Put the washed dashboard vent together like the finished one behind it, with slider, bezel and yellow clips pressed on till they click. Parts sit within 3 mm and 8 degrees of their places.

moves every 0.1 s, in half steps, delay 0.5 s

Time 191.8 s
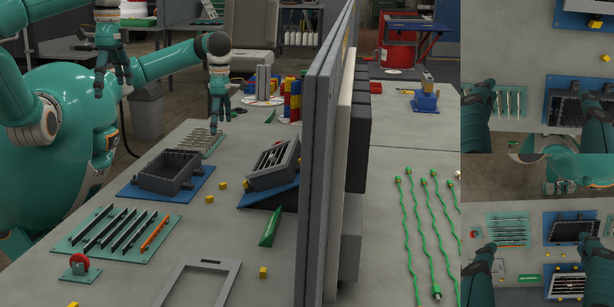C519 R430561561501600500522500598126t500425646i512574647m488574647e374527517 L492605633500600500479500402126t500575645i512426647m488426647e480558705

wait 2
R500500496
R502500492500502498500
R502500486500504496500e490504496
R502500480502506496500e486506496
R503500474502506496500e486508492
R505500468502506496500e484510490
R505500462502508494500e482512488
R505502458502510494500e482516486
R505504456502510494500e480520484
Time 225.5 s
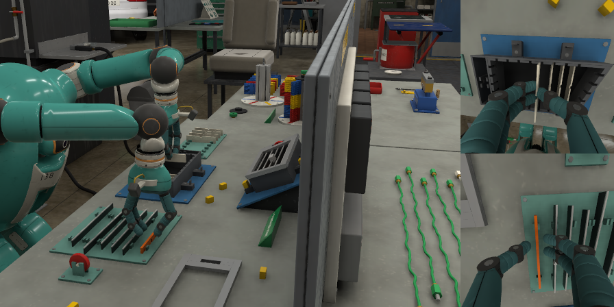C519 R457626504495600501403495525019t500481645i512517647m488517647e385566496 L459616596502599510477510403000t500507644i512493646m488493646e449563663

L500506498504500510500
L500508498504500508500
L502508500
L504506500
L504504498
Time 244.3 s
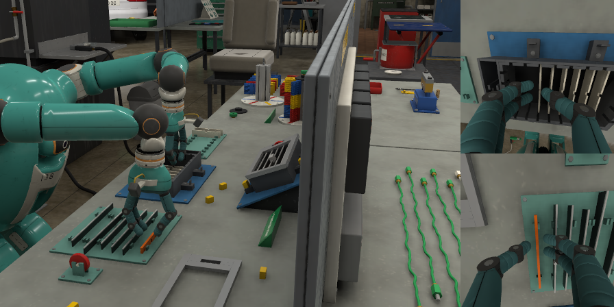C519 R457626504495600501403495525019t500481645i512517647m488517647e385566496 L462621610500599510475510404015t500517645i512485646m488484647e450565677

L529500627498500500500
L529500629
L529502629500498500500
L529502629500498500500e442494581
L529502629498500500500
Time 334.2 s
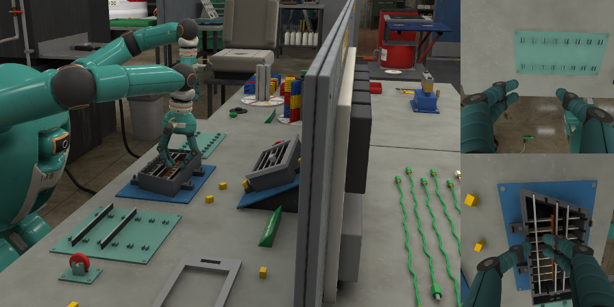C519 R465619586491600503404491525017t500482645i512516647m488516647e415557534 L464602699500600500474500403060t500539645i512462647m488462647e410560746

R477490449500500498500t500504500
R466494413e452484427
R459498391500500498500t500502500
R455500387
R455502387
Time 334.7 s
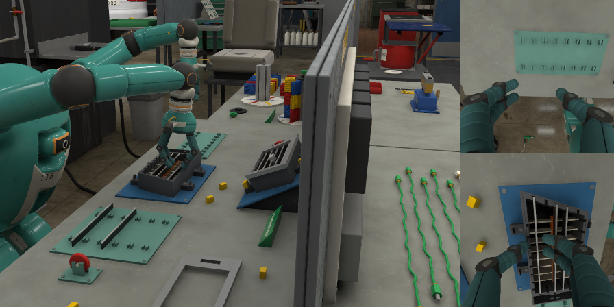C519 R464618584491600502404491525020t500479646i512516647m488516647e414557532 L464602699500600500474500403060t500539645i512462647m488462647e410560746

R455500387500500500500
R455500387
R455500385498500498500
R457502385e421504452
R457506389e421506458
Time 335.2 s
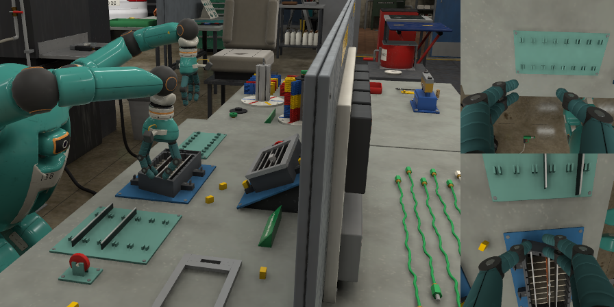C519 R453617556493600502403493525016t500483646i512516647m488516647e398555510 L464602699500600500474500403060t500539645i512462647m488462647e410560746

R461520397e431512466
R466534411500500498500
R479536445
R490530480
R500518498
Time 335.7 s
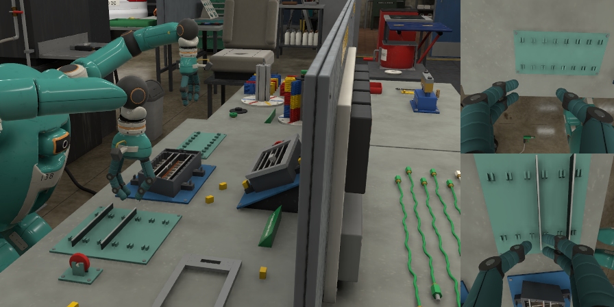C519 R440618522495600502403495525016t500483646i512516647m488516647e376557494 L464602699500600500474500403060t500539645i512462647m488462647e410560746

R500506500
hold
R500500500
hold
hold
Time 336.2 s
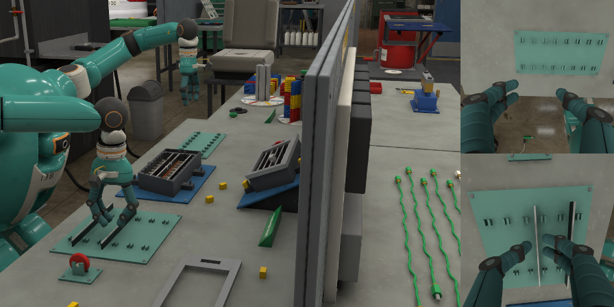C519 R437625512496600502403495525016t500483646i512516647m488516647e367561490 L464602699500600500475500403060t500539645i512462647m488462647e410560746

R502500500
hold
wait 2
R500514502t500506500i500495500m500495500
R500528502
R500524500500498502500t500506500i500495500m500495500
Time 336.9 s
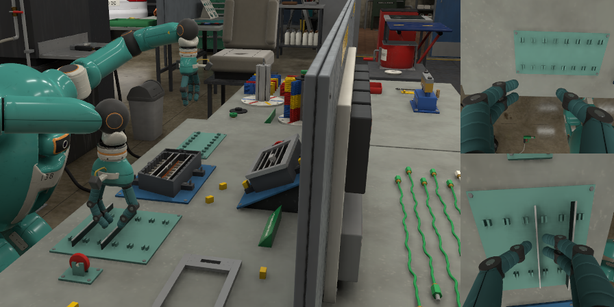C519 R437625512496600502403495525016t500483646i512516647m488516647e368561490 L464602699500600500474500403060t500539645i512462647m488462647e410560746

R500512500t500506500i500495500m500495500
R500504500500500500500t500506500i500495500m500495500
Rt500505500i500495500m500495500
Rt500502499i500499499m500499499
Rt500511494i500492496m500492496
Rt500520488i500485492m500485492
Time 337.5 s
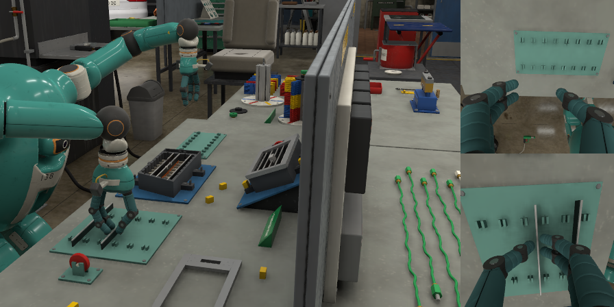C519 R437630512495600502403495524005t500489646i512511647m488511647e369562490 L464602699500600500474500403060t500539645i512462647m488462647e410560746

R500498500t500526484i500480490m500480490
R500486500t500524485
R502470504
R504444520
R507426544
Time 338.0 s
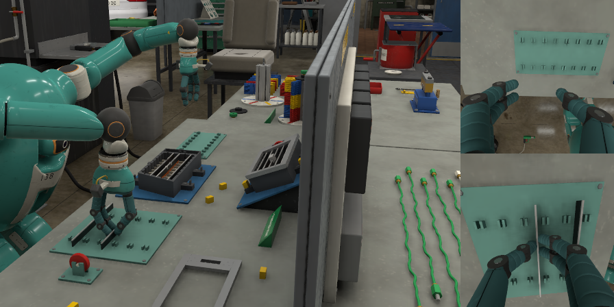C519 R437630512495600502403495524000t500493646i512508646m488508646e369562490 L464602699500600500474500403060t500539645i512462647m488462647e410560746

R510436576500500502500e533472521
R514462598e547474527
R517484608e557482531
R517496612502500502500e563486536
R517500612
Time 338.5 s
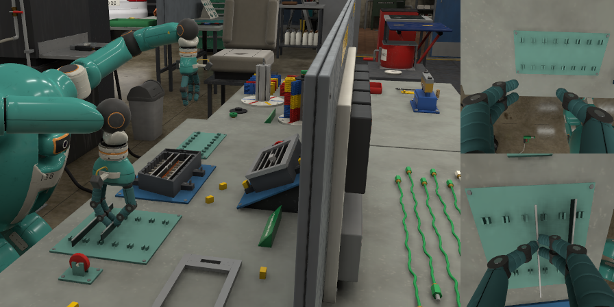C519 R437621515495600502403495524000t500494645i512508646m488508646e370559491 L464602699500600500474500403060t500539645i512462647m488462647e410560745

R515502612
R515502612500500502500
R517500612e567486562
R517500612502500502500e564488568
R517502612e560490571
